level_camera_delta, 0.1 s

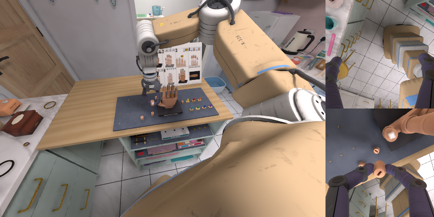R -53 407 412, 0 100 0, 94 0 -34, 14, tips 0 -16 146, 0 15 146. L -412 200 -55, 0 100 0, 76 0 65, 126, tips 0 75 146, 0 -74 147. Base. Head -40 48. Camera 536, 0 74 67, 100 0 0

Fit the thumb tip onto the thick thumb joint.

R515482522500533500486t500513495i500481492 L500500500 B500500500
